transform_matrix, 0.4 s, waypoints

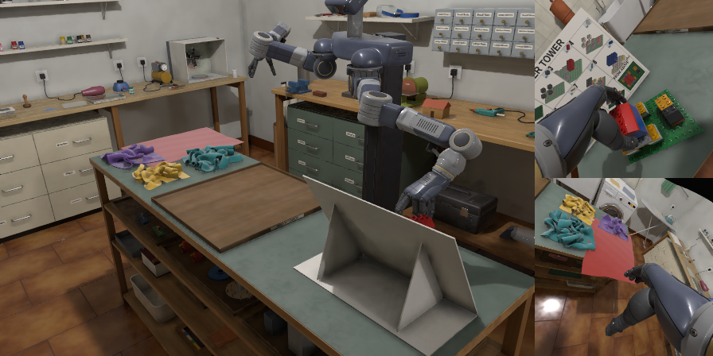R 302 -497 312, 0 0 -100, 100 0 0, 96, tips 15 -12 123, 21 106 124, 4 106 125, -13 107 122, -28 104 102. L 171 753 108, 3 0 -100, -100 -4 -3, 73, tips 14 -3 124, 24 -91 125, 6 -91 125, -10 -41 59, -22 -41 53. Base. Camera 790 1713 707, -20 -90 -39, -97 23 -5
right matrix: 0.001 1.000 0.000 0.302 1.000 -0.001 0.000 -0.497 0.000 0.000 -1.000 0.312; gripper: 0.096; thumb: 0.015 -0.012 0.123; index: 0.021 0.106 0.124; middle: 0.004 0.106 0.125; ring: -0.013 0.107 0.122; little: -0.028 0.104 0.102
left matrix: 0.040 -0.999 0.035 0.171 -0.999 -0.040 -0.001 0.753 0.002 -0.035 -0.999 0.108; gripper: 0.073; thumb: 0.014 -0.003 0.124; index: 0.024 -0.091 0.125; middle: 0.006 -0.091 0.125; ring: -0.010 -0.041 0.059; little: -0.022 -0.041 0.053
base: 0.000 0.000 0.000

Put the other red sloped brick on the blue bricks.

right matrix: -0.001 1.000 -0.001 0.302 1.000 0.001 -0.003 -0.498 -0.003 -0.001 -1.000 0.311
left matrix: 0.040 -0.999 0.035 0.171 -0.999 -0.040 0.001 0.753 0.000 -0.035 -0.999 0.120; gripper: 0.072; thumb: 0.015 -0.003 0.124; middle: 0.006 -0.089 0.125; ring: -0.010 -0.041 0.063; little: -0.020 -0.039 0.059
base: 0.000 0.000 0.001
